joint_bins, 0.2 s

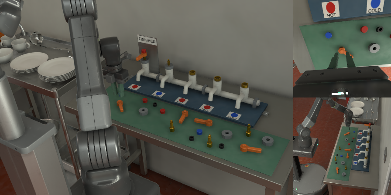R joints -41 45 84 0 51 42, 494 293 61, 0 0 -100, -1 -100 0, 24. Torso joints 452. Base. Camera -482 -611 894, 66 51 -55, 56 -82 -9

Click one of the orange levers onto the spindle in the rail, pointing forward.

128 129 128 128 126 128 55 128 128 128 128
